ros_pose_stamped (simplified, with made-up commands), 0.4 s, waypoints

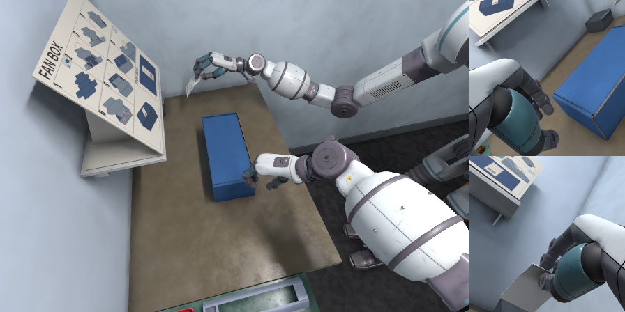R 921 -503 219, 85 1 -53, 53 0 85, 0, tips 23 53 151, 33 67 153, 6 69 153. L 729 62 208, 19 -8 -98, -91 36 -21, 26, tips 21 -34 153, 30 -81 155, 5 -82 155. Base. Camera 831 447 846, -3 -61 -79, -100 8 -3
right_pose: {position: {x: 0.9212, y: -0.5029, z: 0.2187}, orientation: {x: 0.615, y: 0.621, z: 0.347, w: 0.341}}
right_gripper: {position: 0.0000}
right_thumb: {thumb_x: 0.0235, thumb_y: 0.0533, thumb_z: 0.1512}
right_index: {index_x: 0.0325, index_y: 0.0674, index_z: 0.1531}
right_middle: {middle_x: 0.0061, middle_y: 0.0689, middle_z: 0.1529}
left_pose: {position: {x: 0.7289, y: 0.0624, z: 0.2081}, orientation: {x: -0.558, y: 0.823, z: -0.089, w: 0.057}}
left_gripper: {position: 0.0265}
left_thumb: {thumb_x: 0.0211, thumb_y: -0.0345, thumb_z: 0.1529}
left_index: {index_x: 0.0299, index_y: -0.0809, index_z: 0.1548}
left_middle: {middle_x: 0.0054, middle_y: -0.0818, middle_z: 0.1545}
base: {forward: 0.0000, left: 0.0000, turn_left: 0.000}

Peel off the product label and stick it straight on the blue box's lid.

right_pose: {position: {x: 0.9212, y: -0.5028, z: 0.2184}, orientation: {x: 0.615, y: 0.621, z: 0.347, w: 0.340}}
right_thumb: {thumb_x: 0.0227, thumb_y: 0.0751, thumb_z: 0.1412}
right_index: {index_x: 0.0294, index_y: 0.0487, index_z: 0.1441}
right_middle: {middle_x: 0.0070, middle_y: 0.0589, middle_z: 0.1477}
left_pose: {position: {x: 0.7485, y: 0.0618, z: 0.2082}, orientation: {x: -0.563, y: 0.820, z: -0.088, w: 0.057}}
left_gripper: {position: 0.0263}
left_thumb: {thumb_x: 0.0210, thumb_y: -0.0345, thumb_z: 0.1529}
base: {forward: -0.0191, left: 0.0105, turn_left: -0.014}
